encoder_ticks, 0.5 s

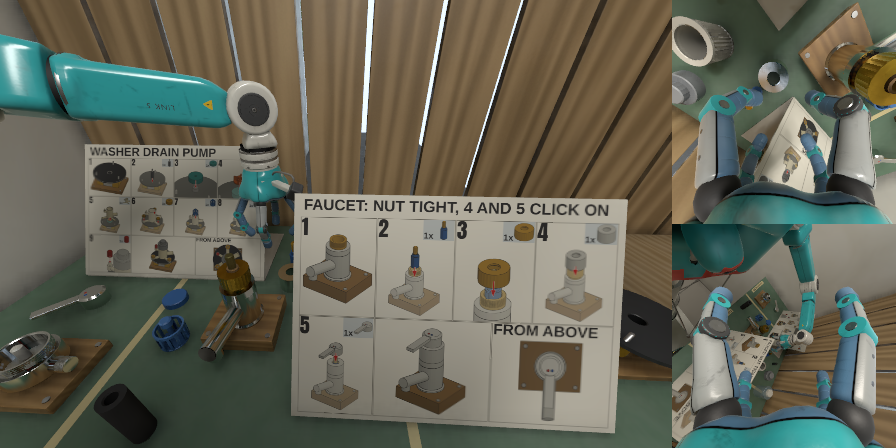R joints 57 45 -9 117 123 -82 58, 322 -105 560, -23 87 -43, 93 33 18, 126, tips 0 -73 123, 72 0 123, 0 72 123, -72 0 123. L joints 55 50 -63 89 -107 82 -111, 486 273 145, 0 0 -100, -93 -36 0, 63, tips 0 38 123, 38 0 123, 0 -38 123, -38 0 123. Torso joints 579. Base. Camera 161 29 396, 80 28 -52, 33 -94 0
2699,2561,1943,3381,3449,1118,2711,126,0,-73,123,72,0,123,0,72,123,-72,0,123,2677,2617,1328,3057,825,2978,781,63,0,38,123,38,0,123,0,-38,123,-38,0,123,579,0,0,2048

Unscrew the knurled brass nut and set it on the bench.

2699,2561,1942,3381,3449,1118,2711,126,0,-73,123,72,0,123,0,72,123,-72,0,123,2663,2762,1314,3338,858,2991,325,64,0,38,123,39,0,123,0,-39,123,-39,0,123,579,0,0,2048
